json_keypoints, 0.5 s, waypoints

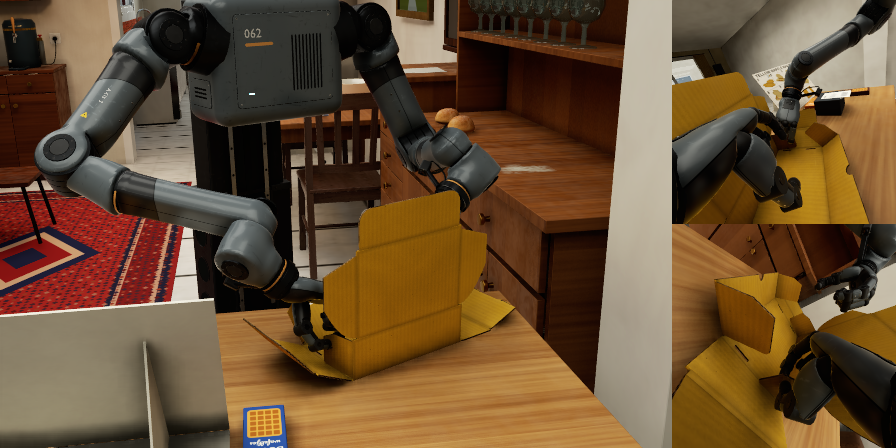R 501 -142 39, 38 11 -92, -5 99 10, 0, tips 17 35 107, 24 49 108, 6 45 63, -14 42 56. L 444 22 137, -22 -43 -88, -44 85 -30, 39, tips 17 -9 117, 27 -84 118, 6 -44 75, -13 -40 66. Base. Camera 1414 -721 589, -80 52 -30, 55 84 -3
{"right": {"points": [455.6, -155.4, 149.3, 501.5, -152.2, 38.0, 500.5, -132.3, 40.0], "thumb": [17.2, 35.3, 106.9], "index": [24.2, 49.5, 108.0], "middle": [5.6, 45.0, 63.1], "ring": [-13.5, 42.5, 56.0]}, "left": {"points": [469.9, 72.8, 242.8, 430.9, 46.5, 128.6, 456.3, -3.1, 146.3], "thumb": [17.0, -8.8, 116.9], "index": [27.1, -83.9, 118.0], "middle": [5.6, -43.7, 74.7], "ring": [-13.1, -40.4, 66.4]}, "base": [0.0, 0.0, 0.000]}

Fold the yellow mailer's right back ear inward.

{"right": {"points": [457.1, -155.7, 147.8, 502.0, -151.9, 36.1, 500.9, -132.0, 38.1], "thumb": [18.6, 41.4, 103.9], "index": [23.2, 42.0, 102.7], "middle": [5.6, 44.6, 63.4], "ring": [-13.4, 42.0, 56.2]}, "left": {"points": [469.3, 112.0, 223.0, 416.3, 56.2, 126.1, 457.8, 17.2, 144.4], "thumb": [17.1, -8.3, 116.7], "index": [27.1, -84.2, 117.8], "middle": [5.6, -43.8, 74.9], "ring": [-13.1, -41.1, 66.7]}}
